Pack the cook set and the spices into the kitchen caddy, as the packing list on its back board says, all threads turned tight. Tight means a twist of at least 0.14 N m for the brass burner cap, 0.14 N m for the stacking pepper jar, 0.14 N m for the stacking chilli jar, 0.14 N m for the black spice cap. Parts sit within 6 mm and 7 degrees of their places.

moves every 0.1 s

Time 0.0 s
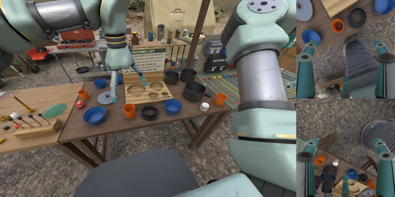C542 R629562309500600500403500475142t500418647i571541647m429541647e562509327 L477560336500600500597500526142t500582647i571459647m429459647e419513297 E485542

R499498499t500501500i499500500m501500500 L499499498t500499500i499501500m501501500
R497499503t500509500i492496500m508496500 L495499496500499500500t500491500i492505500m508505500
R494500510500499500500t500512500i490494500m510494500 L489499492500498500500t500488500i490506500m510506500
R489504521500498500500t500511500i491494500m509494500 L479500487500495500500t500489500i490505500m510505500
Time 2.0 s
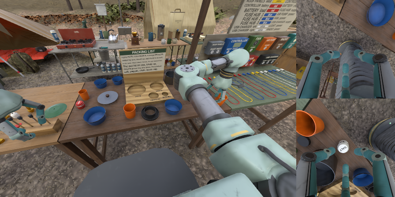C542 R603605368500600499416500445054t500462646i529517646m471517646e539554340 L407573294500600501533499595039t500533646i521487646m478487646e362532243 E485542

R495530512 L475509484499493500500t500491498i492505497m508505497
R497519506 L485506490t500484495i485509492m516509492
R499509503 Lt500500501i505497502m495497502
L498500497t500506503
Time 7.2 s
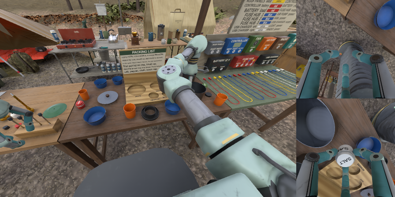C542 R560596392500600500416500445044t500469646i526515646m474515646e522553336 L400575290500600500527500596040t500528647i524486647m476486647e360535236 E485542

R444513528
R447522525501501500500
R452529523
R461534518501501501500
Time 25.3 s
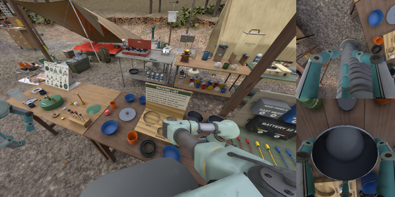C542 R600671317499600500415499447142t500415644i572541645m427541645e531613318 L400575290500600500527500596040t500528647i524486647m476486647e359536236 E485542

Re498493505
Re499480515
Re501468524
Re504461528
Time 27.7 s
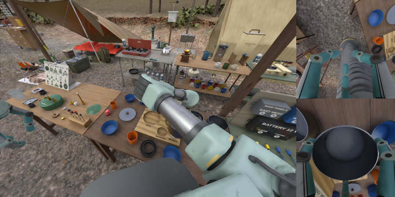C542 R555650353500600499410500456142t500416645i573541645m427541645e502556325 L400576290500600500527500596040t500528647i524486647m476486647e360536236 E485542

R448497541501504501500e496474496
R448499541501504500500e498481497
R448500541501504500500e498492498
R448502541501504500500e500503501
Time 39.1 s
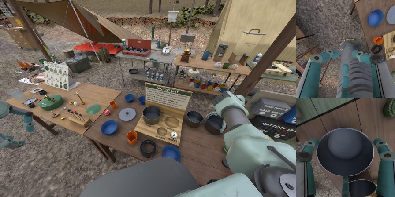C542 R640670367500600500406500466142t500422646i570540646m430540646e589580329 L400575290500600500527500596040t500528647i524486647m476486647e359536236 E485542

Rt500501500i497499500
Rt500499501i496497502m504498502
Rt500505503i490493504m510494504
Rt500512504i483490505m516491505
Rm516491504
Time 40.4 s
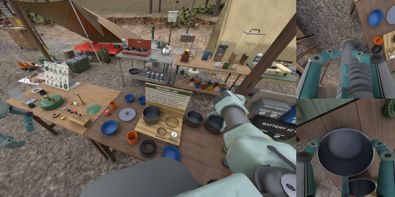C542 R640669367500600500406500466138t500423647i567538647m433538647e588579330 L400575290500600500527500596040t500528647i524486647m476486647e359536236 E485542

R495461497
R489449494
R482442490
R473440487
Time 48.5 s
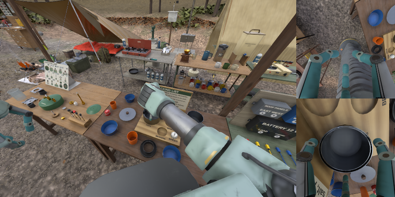C542 R510661388500600500406500467142t500417646i572541646m429541646e505567326 L400575290500600500527500596040t500528647i524486647m476486647e360536236 E485542

R512479494t500508503i490495504m509495504e498481501
R525480490t500503501i497498501m504498502e501476503
R538482486t500504501i494497502m507496502
R550485482t500507502i490494503m511494503
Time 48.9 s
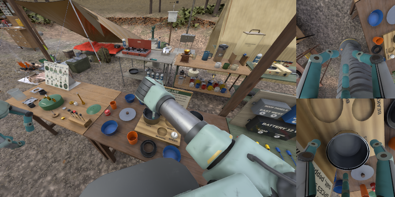C542 R515656386500600501406500467136t500423648i566538649m434538649e504559326 L400576290500600500527500596040t500528647i524486647m476486647e360536236 E485542

R558488480t500497499i504502498m495503498
R563490478t500494498
R564492478
R565494479
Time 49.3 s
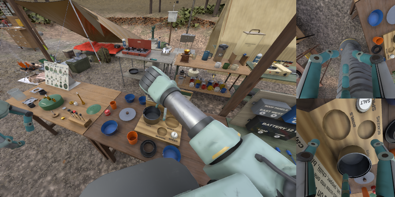C542 R537651379499600501406500467142t500420647i568539648m432540648e509550329 L400575290500600500527500596040t500528647i524486647m476486647e360536236 E485542

R565495480t500499499
R565497479499500499500
R565497480e531501513
R565498481e529510512
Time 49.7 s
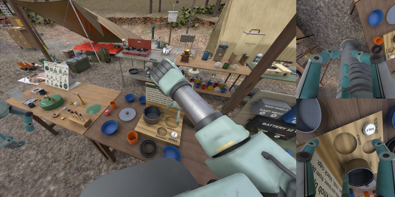C542 R559650372500600500406500467142t500419647i569540647m430540647e519547334 L400575290500600500527500596040t500528647i524486647m476486647e360536236 E485542

R566498483e533511512
R566498486
R567498488
R566499493
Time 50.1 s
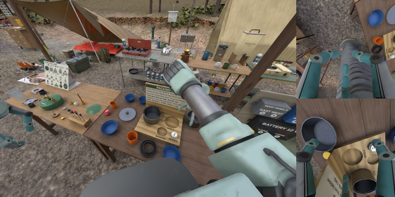C542 R581650368500600500406500467142t500419646i569540647m430540647e533549338 L400575290500600500527500596040t500528647i524486647m476486647e360536236 E485542

R563500500
R554501509
R541502519
R524505528
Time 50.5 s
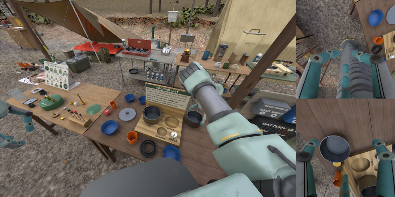C542 R599650370500600500406500467142t500419646i569540647m430540647e548553340 L400575290500600500527500596040t500528647i524486647m476486647e359536236 E485542

R510510534
R500514531
R496517522
R497514511
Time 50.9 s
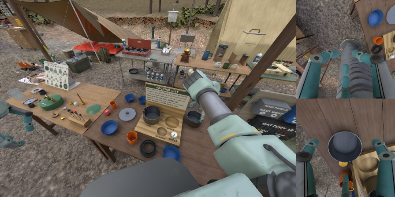C542 R602655380500600499406500467142t500419646i569540647m430540647e555562340 L400575290500600500527500596040t500528647i524486647m476486647e359536235 E485542

R498508504
hold
hold
hold
hold
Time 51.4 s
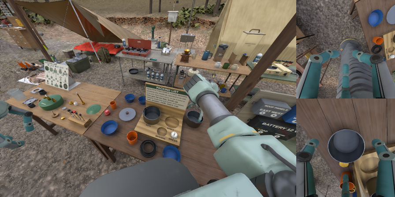C542 R601657382500600500406500467142t500419646i569540647m430540647e555565340 L400575290500600500527500596040t500528647i524486647m476486647e359536235 E485542

hold
hold
R500499499
R499499499
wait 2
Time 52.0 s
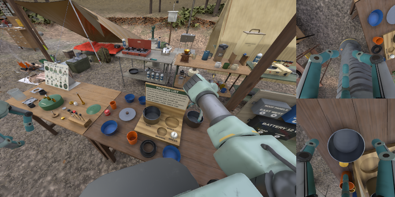C542 R601658382500600500406500467142t500419646i569540647m430540647e555565340 L400575290500600500527500596040t500528647i524486647m476486647e359536235 E485542

hold
R500505498
R499511497500500501500
R499520496
R500525497
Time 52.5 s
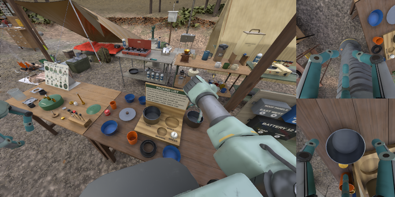C542 R600661382500600500406500467142t500419646i569540647m430540647e555568340 L400575290500600500527500596040t500528647i524486647m476486647e359536236 E485542

R500525498
R500521499
R500516499e509515497
R501511498
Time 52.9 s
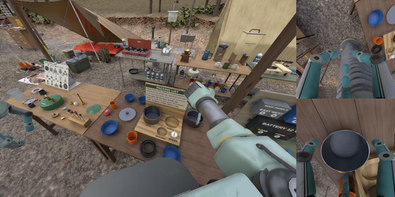C542 R600668381499600500406499467142t500419646i569540647m430540647e558574338 L400575290500600500527500596040t500528647i524486647m476486647e359536235 E485542

R501506498
hold
hold
Rt500505500i497499499m503499499
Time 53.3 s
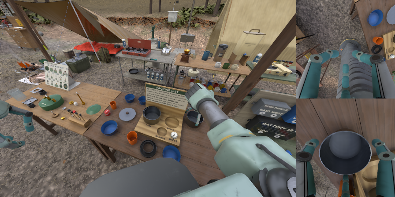C542 R600671381499600500406499467142t500420646i569540647m431540647e559575338 L400575290500600500527500596040t500528647i524486647m476486647e359536235 E485542

Rt500513500i491495499m509495499
Rt500512500i491495500m509494500
Ri492495500m509495500
Rt500499501i496497502m503498502
Rt500504503i490493504m509495504
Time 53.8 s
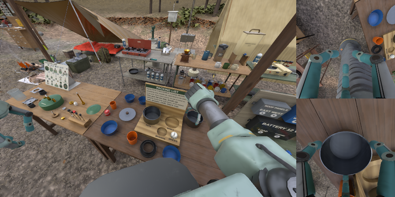C542 R600671381499600500406499467128t500428646i563536646m438536646e559575338 L400575290500600500527500596040t500528647i524486647m476486647e359536235 E485542

Rt500509503i485491504m514492504
Ri485492503
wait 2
R500494499
R500487498
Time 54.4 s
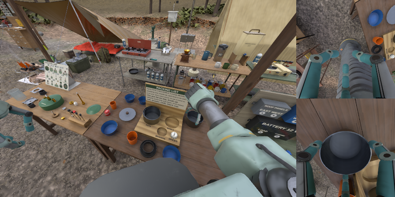C542 R600671381499600500406499467127t500428648i562535648m438535648e559575338 L400575290500600500527500596040t500528647i524486647m476486647e359536236 E485542

R500474498500499500500
R501463497500498500500
R502450494500497500500
R504443490500497500500
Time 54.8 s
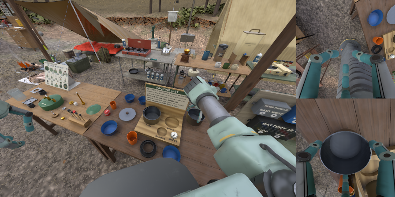C542 R601661381499600500406499465127t500428648i562535648m438535648e555566340 L400575290500600500527500596040t500528647i524486647m476486647e359536235 E485542

R505439483500496500500
R504442477500496500500e488446499
R500451471500496500500
R492462470499496500500
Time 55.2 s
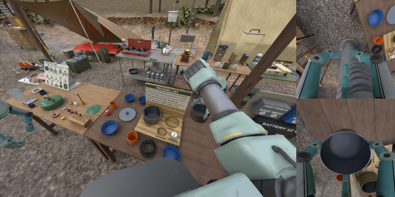C542 R602641374500600501408500461127t500428648i562535648m438535648e551547340 L400576290500600500527500596040t500528647i524486647m476486647e359536235 E485542

R480476472499496500500
R468485478499496500500
R454492487500496500500
R445495495500495500500
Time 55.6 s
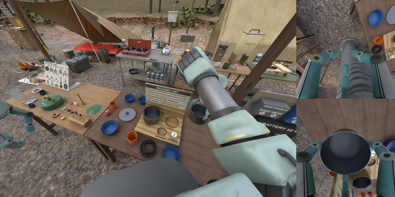C542 R594636367500600500410500457127t500428648i562535648m438535648e540538338 L400576290500600500527500596040t500528647i524486647m476486647e359536236 E485542

R439497502500494500500
R438499506499494500500i487491502m513494502e454500488
R438499510500494500500
R439500513500494501500
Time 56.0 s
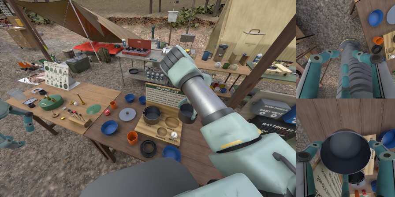C542 R571635369500600500413500450126t500428648i562535648m439535648e524537334 L400576290500600500527500596040t500528647i524486647m476486647e360536235 E485542

R440499515500494501500
R440500515500494501500
R440501516500494500500
R440501517500494500500
